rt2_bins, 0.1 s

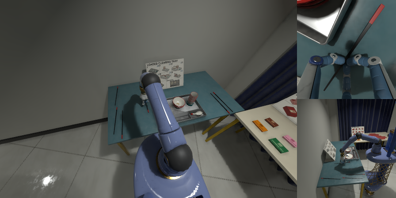R 609 31 794, 0 -2 -100, -4 100 -2, 4, tips 0 -13 134, 7 5 133, -7 5 133. Base. Camera 14 134 1601, 61 -14 -78, -23 -97 0

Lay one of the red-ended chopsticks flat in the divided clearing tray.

0 124 124 140 128 128 117 255 128 128 128 128 128 128 128 128 128 128 128 128
